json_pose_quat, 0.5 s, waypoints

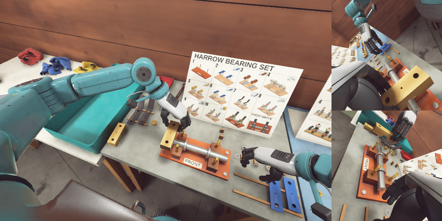R 373 -178 97, -1 -1 -100, 52 85 -1, 41, tips 15 19 124, 21 75 125, 4 75 125. L 413 107 139, 0 1 -100, 0 100 1, 30, tips 14 -23 124, 20 -67 126, 4 -68 125. Base. Camera 126 28 564, 61 24 -75, 36 -93 0
{"right": {"position": [0.373, -0.178, 0.097], "rotation": [0.001, -0.271, -0.963, 0.006], "gripper": 0.041, "thumb": [0.015, 0.019, 0.124], "index": [0.021, 0.075, 0.125], "middle": [0.004, 0.075, 0.125]}, "left": {"position": [0.413, 0.107, 0.139], "rotation": [0.000, 0.000, 1.000, 0.004], "gripper": 0.030, "thumb": [0.014, -0.023, 0.124], "index": [0.020, -0.067, 0.126], "middle": [0.004, -0.068, 0.125]}, "base": [0.000, 0.000, 0.000]}

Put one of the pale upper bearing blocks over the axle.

{"right": {"position": [0.358, -0.278, 0.066], "rotation": [0.001, -0.010, -1.000, 0.000]}, "left": {"position": [0.437, -0.062, 0.133], "rotation": [-0.001, -0.012, 1.000, 0.001], "gripper": 0.015, "thumb": [0.019, -0.057, 0.113], "index": [0.020, -0.043, 0.118], "middle": [0.004, -0.059, 0.122]}}
